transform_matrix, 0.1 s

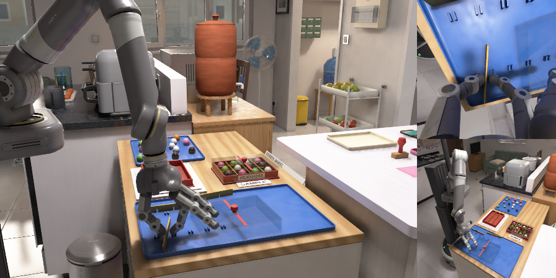R 337 -386 33, 9 -6 -99, 85 -51 11, 8, tips 0 -16 175, 30 125 157, 0 16 178, -30 125 157. Base. Camera -8 -1214 535, 47 83 -29, 87 -50 -1
matrix: 0.517 0.852 0.089 0.337 0.856 -0.513 -0.058 -0.386 -0.004 0.106 -0.994 0.033; gripper: 0.008; thumb: 0.000 -0.016 0.175; index: 0.030 0.125 0.157; middle: 0.000 0.016 0.178; ring: -0.030 0.125 0.157
base: 0.000 0.000 0.000

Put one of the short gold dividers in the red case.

matrix: 0.517 0.851 0.089 0.337 0.856 -0.514 -0.057 -0.385 -0.003 0.106 -0.994 0.032; gripper: 0.005; thumb: 0.000 -0.017 0.176; middle: 0.000 0.006 0.175
